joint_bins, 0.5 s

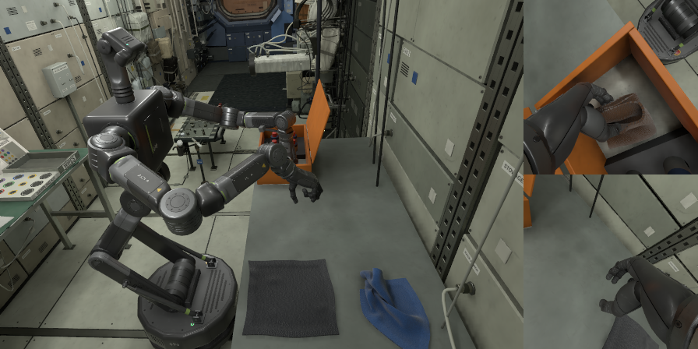R joints 73 36 -68 86 55 -68 33, 603 -158 153, 0 0 -100, 97 26 0, 42, tips 15 18 124, 24 75 125, 7 75 125, -10 40 66, -22 39 60. L joints 59 27 -50 72 56 -100 -56, 525 243 55, -2 58 -82, -3 81 58, 34, tips 15 -22 124, 23 -71 126, 6 -72 125, -9 -40 67, -21 -40 59. Torso joints 318. Base. Camera 569 -984 797, -10 83 -55, 99 7 -7

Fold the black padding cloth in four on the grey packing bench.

128 128 128 128 128 128 128 111 128 128 128 128 128 128 128 128 128 128 128 128 128 128 128 120 135 150 133 153 138 119 90 128 128 128 128 128 128 128 128 128 128 128 128 128 128 128 128 128 128 128
